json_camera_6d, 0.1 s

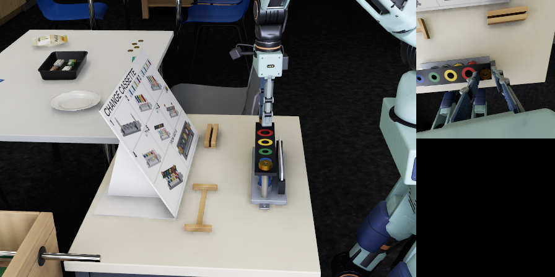R 152 -63 1513, 1 89 45, -7 -44 89, 38. Base. Camera 1548, -2 -89 -45
{"arm": {"position": [0.152, -0.063, 1.513], "rotation": [-0.997, 0.042, -0.060, -0.072, -0.445, 0.893], "gripper": 0.038}, "base": [0.000, 0.000, 0.000]}

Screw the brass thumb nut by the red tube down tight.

{"arm": {"position": [0.152, -0.063, 1.514], "rotation": [-0.882, 0.220, -0.417, -0.472, -0.395, 0.788], "gripper": 0.038}, "base": [0.000, 0.000, 0.000]}
